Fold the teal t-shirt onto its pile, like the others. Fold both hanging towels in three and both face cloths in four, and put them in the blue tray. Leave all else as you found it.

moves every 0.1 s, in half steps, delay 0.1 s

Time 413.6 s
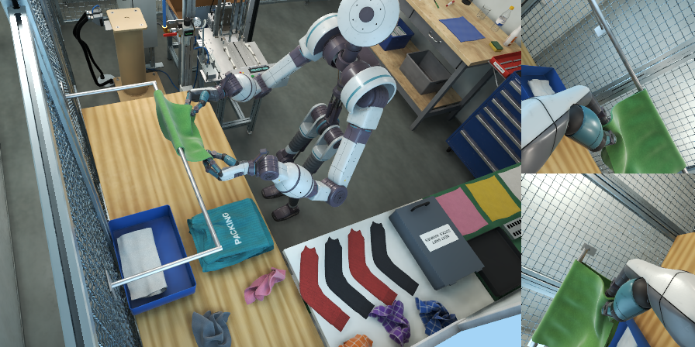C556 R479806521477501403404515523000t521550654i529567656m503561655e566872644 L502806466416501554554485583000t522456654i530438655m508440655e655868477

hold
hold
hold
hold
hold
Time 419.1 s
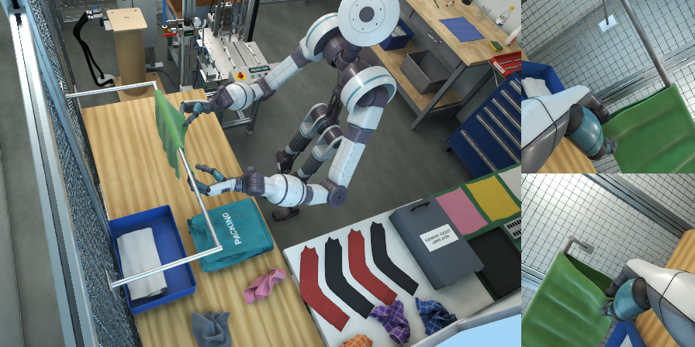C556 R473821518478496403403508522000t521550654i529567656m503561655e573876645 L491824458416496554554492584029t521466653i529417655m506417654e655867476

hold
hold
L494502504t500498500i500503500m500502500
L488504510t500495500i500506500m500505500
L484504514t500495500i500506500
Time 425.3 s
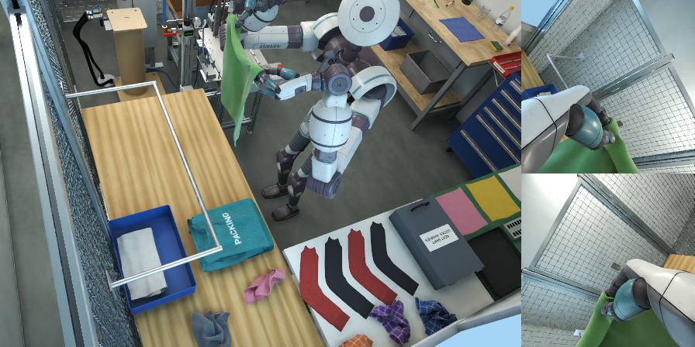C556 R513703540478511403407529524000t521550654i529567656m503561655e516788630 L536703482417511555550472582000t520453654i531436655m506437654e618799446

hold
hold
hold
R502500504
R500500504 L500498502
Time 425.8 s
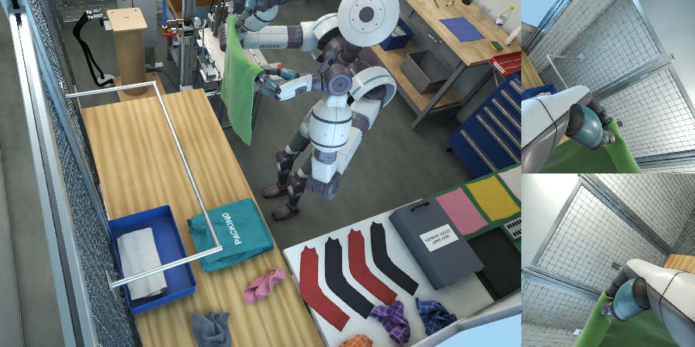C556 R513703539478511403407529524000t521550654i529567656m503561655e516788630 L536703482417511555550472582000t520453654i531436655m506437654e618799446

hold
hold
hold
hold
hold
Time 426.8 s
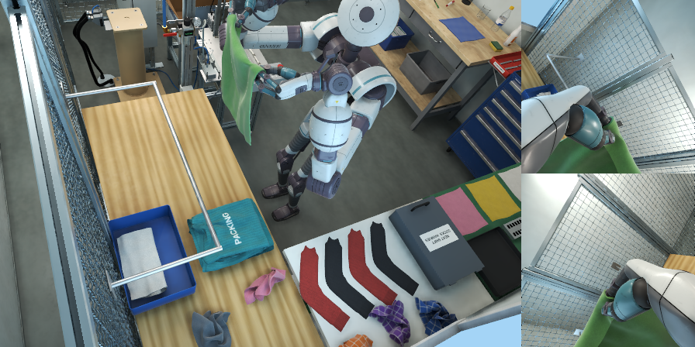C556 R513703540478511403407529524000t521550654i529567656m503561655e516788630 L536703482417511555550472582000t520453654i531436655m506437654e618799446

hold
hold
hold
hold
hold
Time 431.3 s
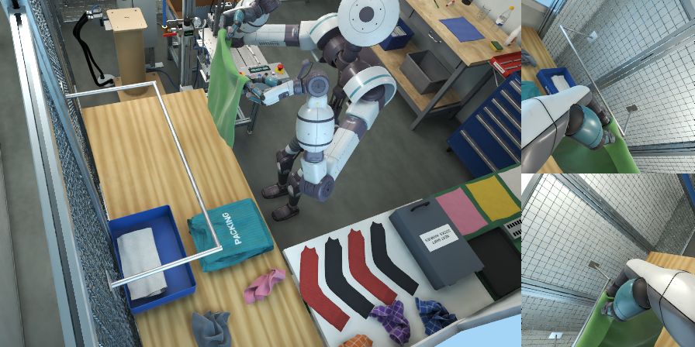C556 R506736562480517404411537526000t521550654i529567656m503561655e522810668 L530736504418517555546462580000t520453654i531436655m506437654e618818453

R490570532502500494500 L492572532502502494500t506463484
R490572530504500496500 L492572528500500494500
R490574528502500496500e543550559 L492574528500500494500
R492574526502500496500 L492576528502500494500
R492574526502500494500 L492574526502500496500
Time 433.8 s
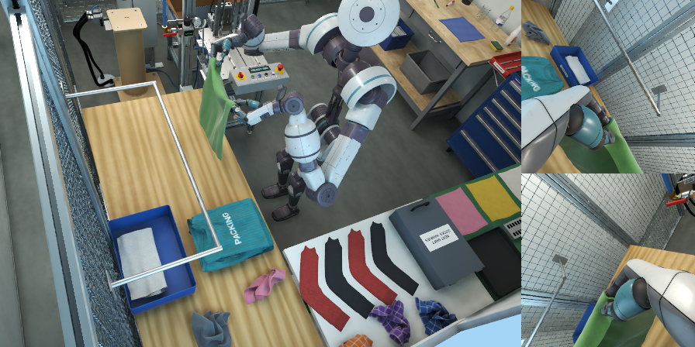C556 R500785579481523405415545527000t521550654i529567656m503561655e553845698 L524786521421523556542455579000t520453654i531436655m506437654e634849465

hold
hold
hold
hold
hold
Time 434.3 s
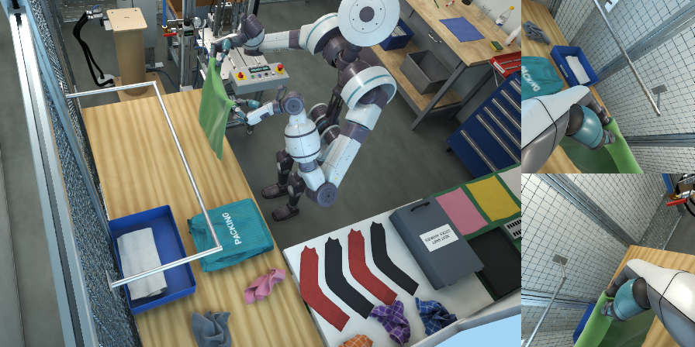C556 R500785579482523405415545527000t521550654i529567656m503561655e553845698 L524786521421523556542455579000t520453654i531436655m506437654e634849465

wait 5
R500502500 L500502500
R500514500 L500514500
R498530500 L500532500
R494550500 L496552500e538526506
R490564500 L492564500e546532509
R486572498500498500500 L486570498e548534513
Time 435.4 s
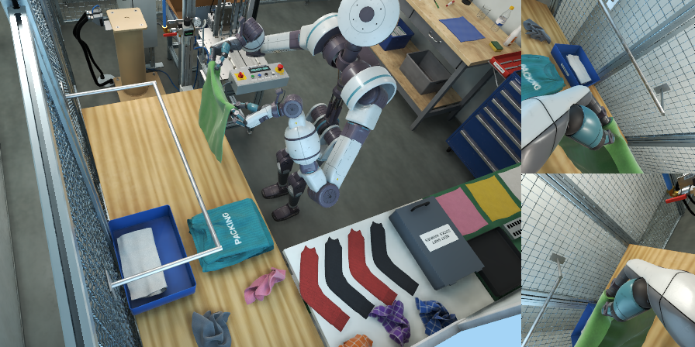C556 R500791579482523405415545527000t521550654i529567656m503561655e557848700 L523792521421524556542455579000t520453654i531436655m506437654e639852466

R482570498 L482570496e546532517
R474566494 L476568494e538528516
R466562490 L468564490e528524516
R456556483 L458558483e514518514
R450550479 L450550479e504512512
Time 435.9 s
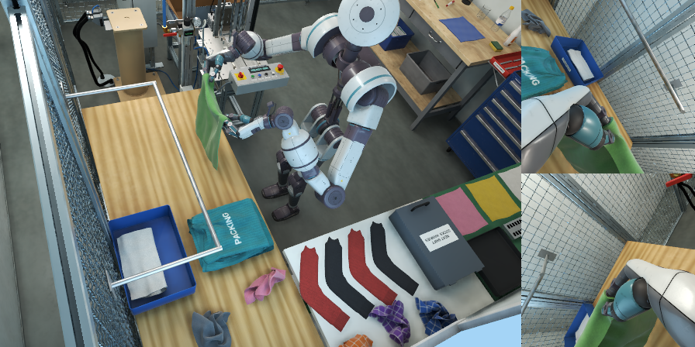C556 R494809578483524404415545526000t521550654i529567656m503561655e567856703 L518810520421524556542455578000t520453654i531436655m506437654e649860469

R446548477 L446548477
R446544479 L446544477
R446544479e492508478 L446544477
R446544479e492508478 L448546479
R446544479e492510474 L448546479
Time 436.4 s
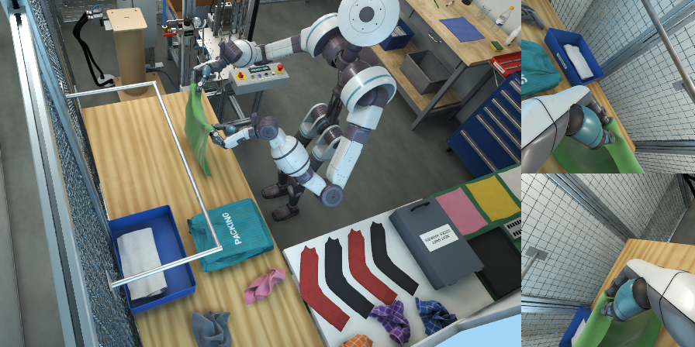C556 R480822572483524404415545526000t521550654i529567656m503561655e567859697 L504822514421524556542455578000t520453654i531436655m506437654e648863473

R448546479e494510472 L448546479
R450548479e494510472 L450548479
R450548481e492508472 L450548479
R448550481500502498500e490508472 L450550479
R448548481e490506470 L450548479
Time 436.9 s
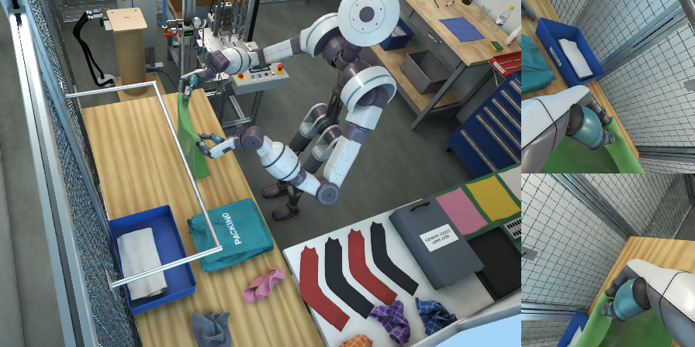C556 R467835566483524404415545526000t521550654i529567656m503561655e565861690 L490835508421524556542455578000t520453654i531436655m506437654e644864476

R448546479e488506468 L450548479
R450548479e488504468 L450550479
R450552479 L450552479502498498500
R448546481500502500500 L450546479
R450546481 L450548479
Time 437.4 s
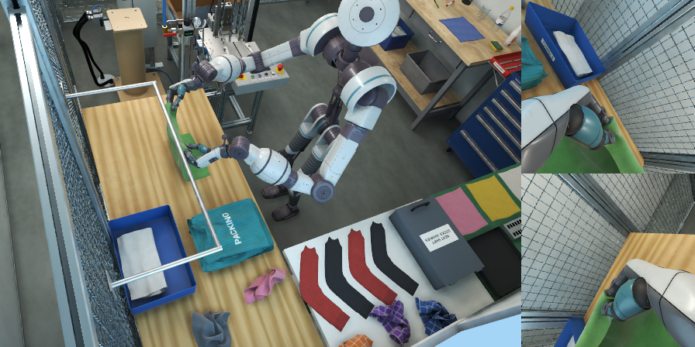C556 R453848561483524404415546526000t521550654i529567656m503561655e562862682 L477848503421524556542454578000t520453654i531436655m506437654e638864479

R450550481 L452552479e470494508
R450548481500502498500 L450548481500500498500e466490508
R450548481 L450548479e464490512
R448548481502502498500 L450548479500498498500e462492514
R450550481 L452550479500498496500
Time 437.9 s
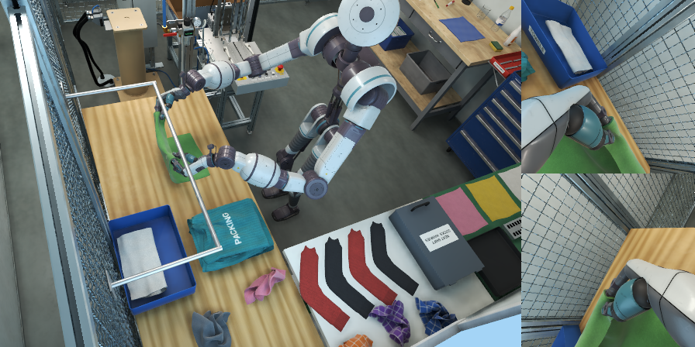C556 R440861556483524404416547527000t521550654i529567656m503561655e558862673 L463862498421524557542453578000t520453654i531436655m506437654e630863482

R450550479502502496500 L452550479
R450546481 L450546477502498498500
R450546479e472480460 L450550481502498496500
R450552481502502496500e471478458 L452552481
R448550481 L450548481500498496500
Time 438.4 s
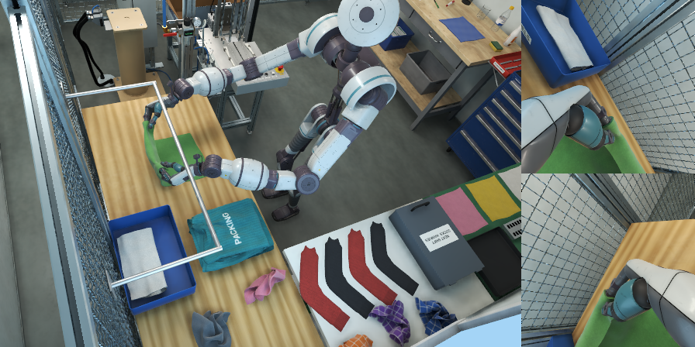C556 R427875551484526405417548527000t521550654i529567655m503561655e551859662 L450876493422525557540451577000t519453654i531436655m506437654e619859486

R450550481502502496500 L452550479
R450552483 L450550479500500496500
R452546483502502498500 L452548477
R460540486502502498500 L460538482502498496500
R470528490 L474528488
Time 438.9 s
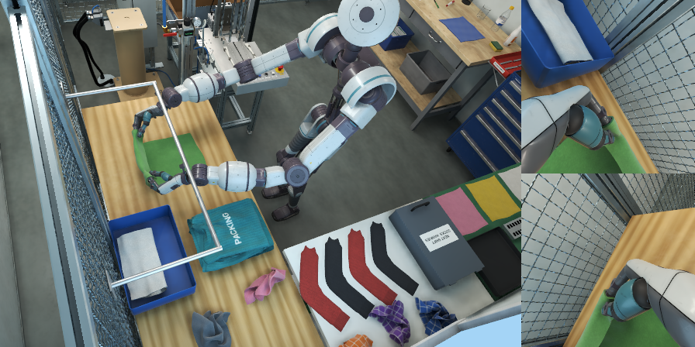C556 R414889546484527405418550528000t521550654i529567655m503561655e543852648 L437889488423527558540450577000t519453654i531436655m506437654e604852491

R486514496502500498500 L486512494
R496502500
hold
R500500500
hold
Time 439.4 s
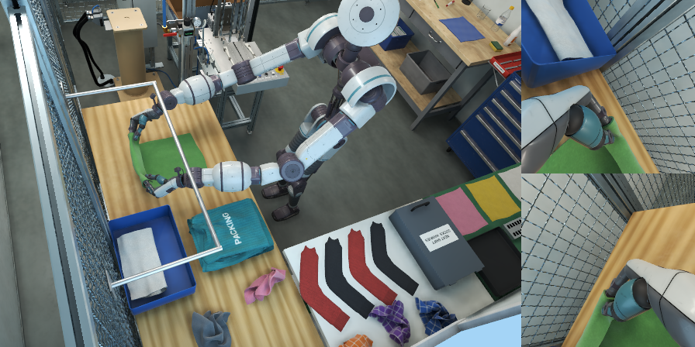C556 R410892544485528405419551528000t521550654i529567655m503561655e541849642 L434893486423527557539449577000t519453654i531436655m506437654e599848494

hold
R498500500 L498500500
hold
R498500500
L500502500
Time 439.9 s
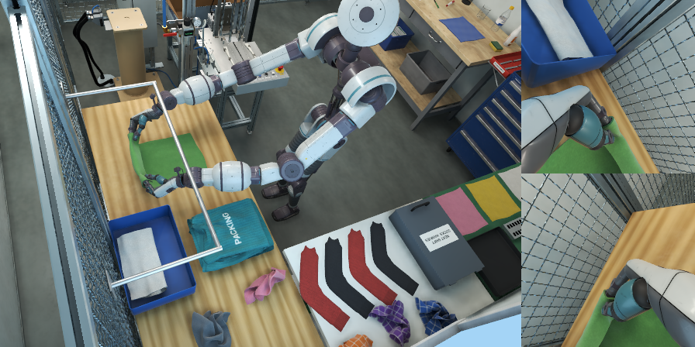C556 R410893544485528405419551528000t521550654i529567655m503561655e541849642 L434893486423528557538449577000t519453654i531436655m506437654e598848494

hold
hold
hold
hold
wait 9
R492506500500500498500 L492504498500500498500
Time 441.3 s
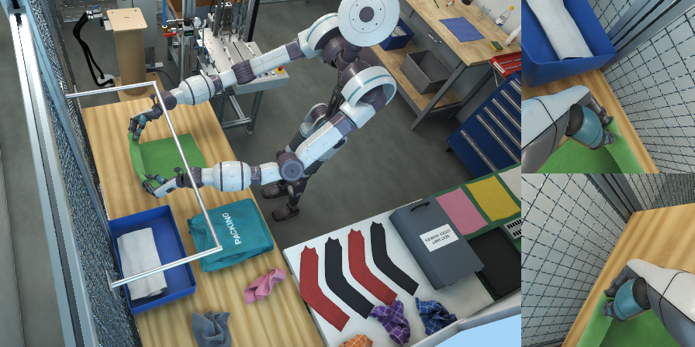C556 R410893544485528405419551528000t521550654i529567655m503561655e540849642 L434893486423528557538449577000t519453654i531436655m506437654e598848494

R484512498502502496500 L484512496500500496500
R478522498504502490500 L478520496502500490500
R478530500506502486500 L480530494506500484500
R490524502508500482500 L492522500506500482500
R508512508510500480500 L508512506506500480500
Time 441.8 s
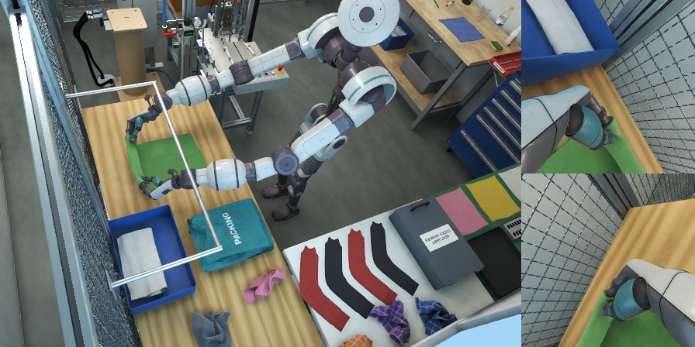C556 R406898544486531406423557530000t521550654i529567655m503561655e537843635 L429898486425532559534443575000t519453654i531436655m506437654e590842498

R526502516510500480500 L524504514506500478500
R538498520508500482500 L536496518506498480500e526510468
R542500523508500484500 L542500521506500482500
R542502521508500484500e505512550 L542502519506500484500
R540502518506498482500 L540504520508502484500
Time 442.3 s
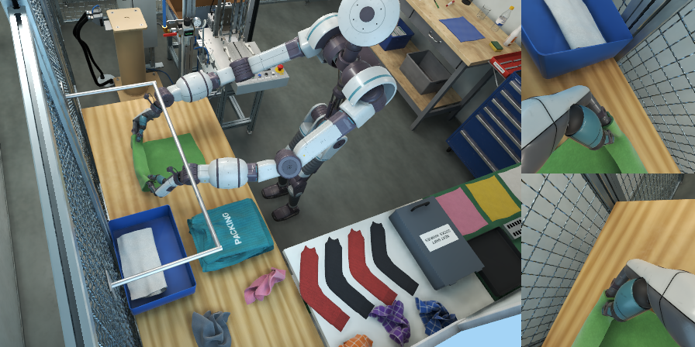C556 R414899548491541409434566536000t521550654i529567655m503561655e537844641 L437899490431541560523434572000t519453654i531436655m506437654e594843494

R540502520506498482500 L540504520508502484500
R540506520506498482500 L540504518508502482500
R542508519506498484500 L542508519506502482500
R540508518506498484500 L540508518506502484500
R540512518506498482500 L542512519508502484500
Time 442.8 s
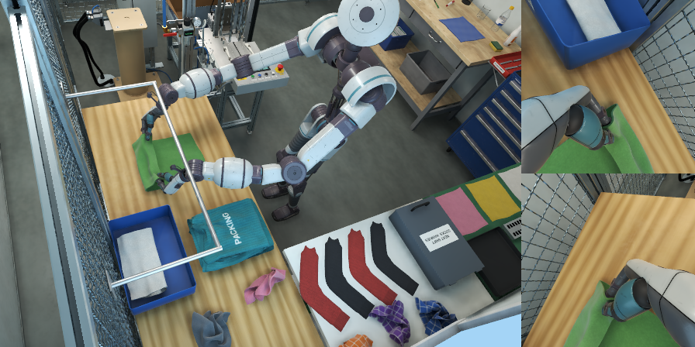C556 R425901553498546411444573540000t521550654i529567655m503561655e539847651 L448901495437547562513427568000t519453654i531437655m506437655e601846489

R540512516506498482500 L540514518508500484500
R538512516506498486500 L538512516506502484500e516504486
R532510514504498488500 L532510512504502488500e512500486
R524508510504498490500 L524506508504502492500
R512502504 L512504506
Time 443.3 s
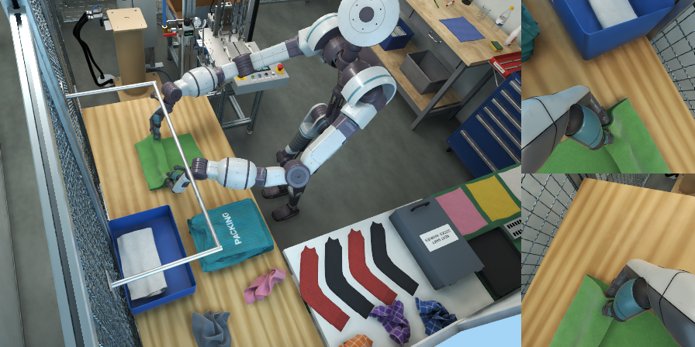C556 R434904558504550414453577543000t521550654i529567655m503561655e541849657 L458904499443551565504423564000t519453654i531437655m506437655e605849486

hold
L500504500500500498500
R500500500 L500500500
hold
hold
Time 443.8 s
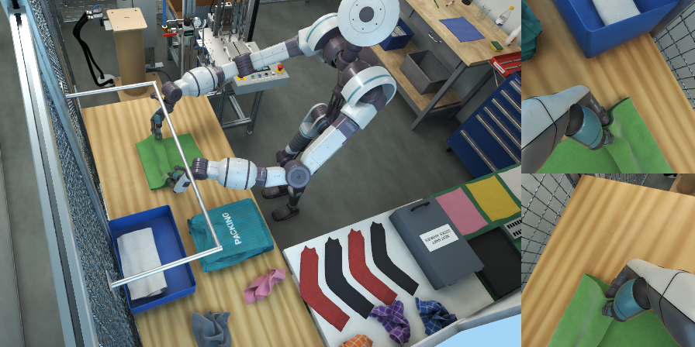C556 R435904558505551414454578543000t521550654i529567655m503561655e541848657 L459904500444551566503422563000t519453654i531437655m506437655e606849485

hold
R502498500
L500498500
hold
L502500500
hold
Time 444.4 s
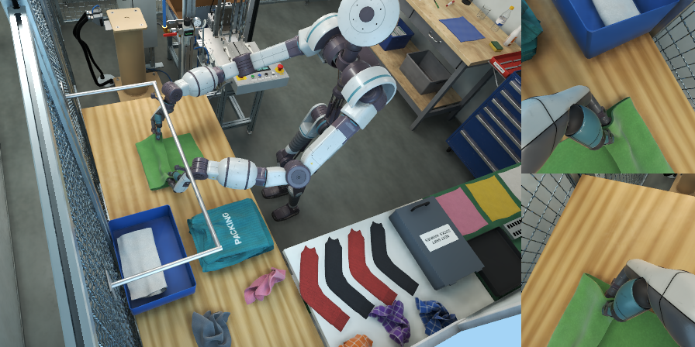C556 R436904558505551414454578543000t521550654i529567655m503561655e541849658 L459904500444551566503422563000t519453654i531437655m506437655e606849485

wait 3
Rt504531486i500480490m504491494 L500498500t506468486i498521490m501508495
R500498500t502512494i501495496m503503497 L500496500t504487494i499502498m500496498
Rt501489499i501516501m500519501 L500494500t503509499i500486500m500487500
R500496502t500480500i500515499m500521500 L500494498t503517500i500481500m500482500
R500498512t500478501i499518500m501520500 L506496490t503520501i500479500m500481501
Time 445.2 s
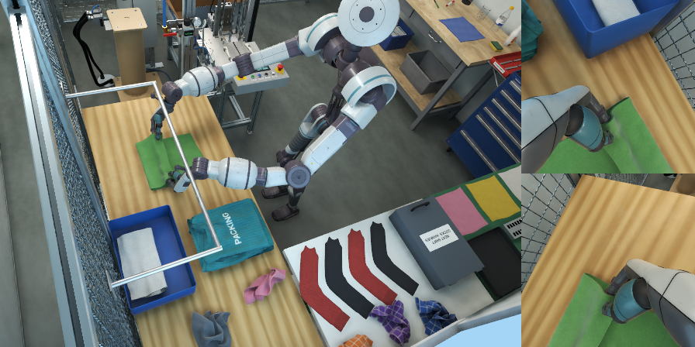C556 R436904558505551414454578543000t521550652i530570655m505568654e541849658 L459904500444551566503422563000t519453652i530433655m506431654e606849485

R500498520t500487500i500508499m501509499 L512498486t501512500i500488499m500489500
R498498524t500496500i500503500 L516498482t500503500i500496499m500496500
R498496524m500499500 L516498482i500501500
R498496524t500501500 L514496482m500501500
R498498522 L514498482
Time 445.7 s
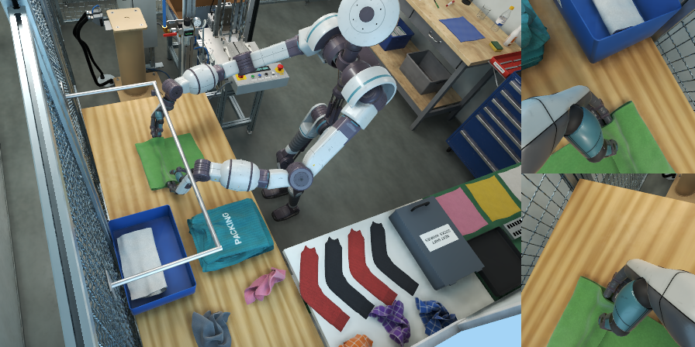C556 R435903563505551414454578544036t522530653i530586654m506586654e542849661 L462903496444551565503422563036t522470653i530414654m506414654e609849482

R498498522 L514498482
R498498522e500494520 L514498482
R500500514
hold
L500500500
